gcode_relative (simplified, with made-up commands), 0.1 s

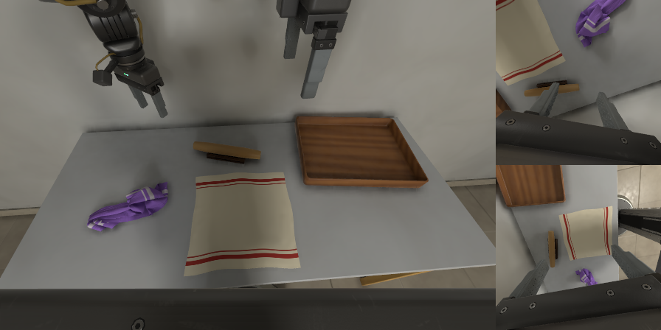R 448 -83 490, 0 0 -100, -99 -11 0, 110. L 572 259 313, 0 0 -100, 53 85 0, 66. Base. Head 0 54. Camera 121 2 667, 59 0 -81, 0 -100 0

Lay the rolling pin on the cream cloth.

T1 G91 G1 X-0.4 Y-0.1 Z0.1 A0.0 B0.4 C-11.5 S110.0
T2 G91 G1 X5.2 Y-11.3 Z-13.2 A-0.1 B0.2 C-4.2 S66.1
